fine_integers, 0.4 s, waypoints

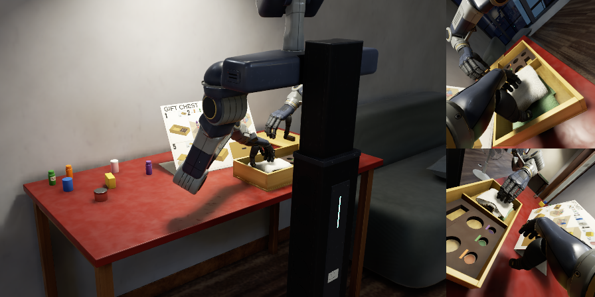R 463 -401 873, -1 20 -98, -5 98 20, 66, tips 15 6 125, 21 87 125, 4 87 126, -13 88 121, -28 90 109. L 335 -184 831, -1 -20 -98, 5 98 -20, 69, tips 15 -5 124, 20 -92 123, 4 -86 125, -13 -84 123, -28 -88 110. Base. Camera -902 992 1452, 74 -59 -31, -62 -78 0
46330,-40062,87281,769,-31191,-3156,6616,1485,621,12461,2079,8728,12524,402,8745,12555,-1284,8776,12124,-2774,8994,10890,33469,-18358,83118,-811,-31198,3122,6857,1526,-540,12392,2006,-9199,12345,411,-8596,12528,-1279,-8351,12253,-2757,-8809,10955,0,0,0

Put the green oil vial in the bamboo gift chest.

46128,-38476,87280,357,-31211,-3173,6600,1492,630,12463,2061,8692,12576,436,8793,12489,-1280,8778,12120,-2709,9018,10881,34596,-16877,87448,-259,-31300,3036,6671,1526,-631,12409,2039,-8783,12480,389,-8762,12489,-1202,-8818,12199,-2786,-9020,10884,-21,12,0
